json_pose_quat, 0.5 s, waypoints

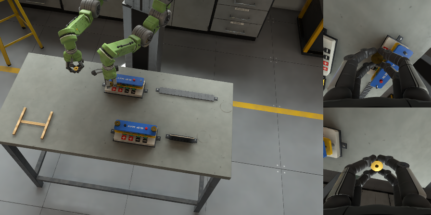R 535 -106 135, 0 0 -100, 53 -85 0, 1, tips 19 -8 146, 18 8 146, -18 7 146, -18 -8 146. L 538 117 135, 0 -1 -100, -73 -68 1, 1, tips 19 8 146, 18 -9 145, -18 -8 146, -18 8 146. Base. Camera 1403 722 1548, -51 -17 -84, -42 91 6
{"right": {"position": [0.535, -0.106, 0.135], "rotation": [0.001, -0.961, -0.277, 0.000], "gripper": 0.001, "thumb": [0.019, -0.008, 0.146], "index": [0.018, 0.008, 0.146], "middle": [-0.018, 0.007, 0.146], "ring": [-0.018, -0.008, 0.146]}, "left": {"position": [0.538, 0.117, 0.135], "rotation": [0.003, 0.917, -0.398, 0.000], "gripper": 0.001, "thumb": [0.019, 0.008, 0.146], "index": [0.018, -0.009, 0.145], "middle": [-0.018, -0.008, 0.146], "ring": [-0.018, 0.008, 0.146]}, "base": [0.000, 0.000, 0.000]}

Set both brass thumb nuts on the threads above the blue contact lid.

{"right": {"position": [0.534, -0.106, 0.135], "rotation": [0.001, -0.961, -0.276, 0.000], "gripper": 0.000, "thumb": [0.018, -0.007, 0.146], "index": [0.018, 0.008, 0.145], "middle": [-0.018, 0.008, 0.146], "ring": [-0.018, -0.008, 0.145]}, "left": {"rotation": [0.002, 0.917, -0.398, 0.000], "gripper": 0.000, "thumb": [0.018, 0.007, 0.146], "index": [0.018, -0.008, 0.146], "middle": [-0.018, -0.006, 0.146], "ring": [-0.018, 0.006, 0.145]}, "base": [-0.070, -0.002, 0.232]}
